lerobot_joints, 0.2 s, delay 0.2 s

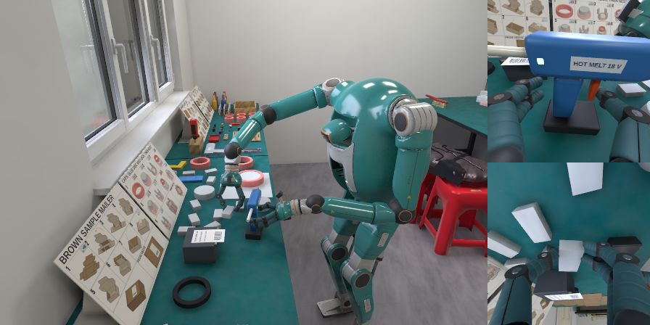R joints 75 36 -75 67 85 -52 -111, 583 -66 66, 19 34 -92, -90 44 -2, 32, tips 0 -22 145, 12 29 146, -12 26 146. L joints 8 8 -20 103 7 -24 90, 511 63 86, 88 -39 -27, -41 -91 0, 77, tips 0 48 145, 12 -47 146, -12 -47 146. Torso joints 479. Base. Camera 805 1097 761, -22 -89 -39, -97 26 -4
{"right_j1.pos": 74.6, "right_j2.pos": 35.9, "right_j3.pos": -75.3, "right_j4.pos": 67.0, "right_j5.pos": 85.3, "right_j6.pos": -52.3, "right_j7.pos": -110.5, "right_grip.pos": 25, "right_thumb_x.pos": 0.0, "right_thumb_y.pos": -21.7, "right_thumb_z.pos": 145.3, "right_index_x.pos": 11.5, "right_index_y.pos": 29.2, "right_index_z.pos": 146.1, "right_middle_x.pos": -11.5, "right_middle_y.pos": 25.8, "right_middle_z.pos": 146.4, "left_j1.pos": 7.7, "left_j2.pos": 7.6, "left_j3.pos": -20.3, "left_j4.pos": 102.8, "left_j5.pos": 7.1, "left_j6.pos": -24.0, "left_j7.pos": 89.5, "left_grip.pos": 61, "left_thumb_x.pos": 0.0, "left_thumb_y.pos": 47.9, "left_thumb_z.pos": 145.2, "left_index_x.pos": 11.5, "left_index_y.pos": -46.8, "left_index_z.pos": 146.4, "left_middle_x.pos": -11.5, "left_middle_y.pos": -46.5, "left_middle_z.pos": 146.4, "t1.pos": 479.2, "forward.pos": 0.0, "left.pos": 0.0, "turn_left.pos": 0.0}

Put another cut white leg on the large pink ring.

{"right_j1.pos": 83.9, "right_j2.pos": 43.0, "right_j3.pos": -77.4, "right_j4.pos": 76.5, "right_j5.pos": 87.6, "right_j6.pos": -70.8, "right_j7.pos": -104.0, "right_grip.pos": 14, "right_thumb_x.pos": 0.0, "right_thumb_y.pos": -15.2, "right_thumb_z.pos": 143.1, "right_index_x.pos": 11.5, "right_index_y.pos": 26.5, "right_index_z.pos": 145.9, "right_middle_x.pos": -11.5, "right_middle_y.pos": 18.3, "right_middle_z.pos": 144.9, "left_j1.pos": 7.7, "left_j2.pos": 7.6, "left_j3.pos": -20.3, "left_j4.pos": 102.7, "left_j5.pos": 7.2, "left_j6.pos": -24.0, "left_j7.pos": 89.6, "left_grip.pos": 59, "left_thumb_x.pos": 0.0, "left_thumb_y.pos": 45.3, "left_thumb_z.pos": 144.9, "left_index_x.pos": 11.5, "left_index_y.pos": -47.2, "left_index_z.pos": 146.8, "left_middle_x.pos": -11.5, "left_middle_y.pos": -46.2, "left_middle_z.pos": 146.3, "t1.pos": 479.2, "forward.pos": -0.1, "left.pos": 0.1, "turn_left.pos": 0.0}
